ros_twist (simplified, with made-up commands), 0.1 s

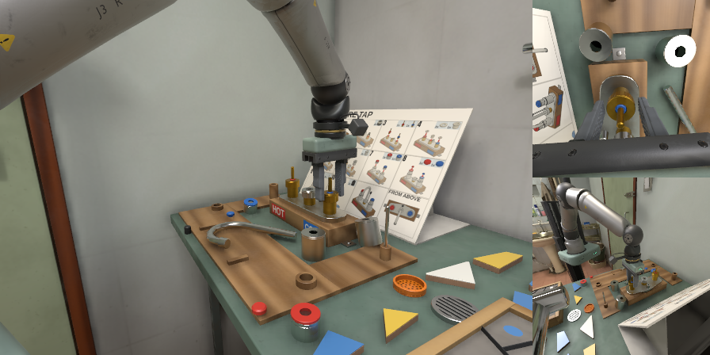R 669 -97 99, 0 0 -100, -90 44 0, 45. Base. Camera 76 -345 285, 80 56 -23, 56 -82 -4

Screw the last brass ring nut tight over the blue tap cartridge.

twist: {linear: {x: 0.000, y: 0.000, z: 0.000}, angular: {x: 0.00, y: 0.00, z: 1.97}}
gripper: {position: 0.045}
cmd_vel: {linear: {x: 0.000, y: 0.000}, angular: {z: 0.00}}
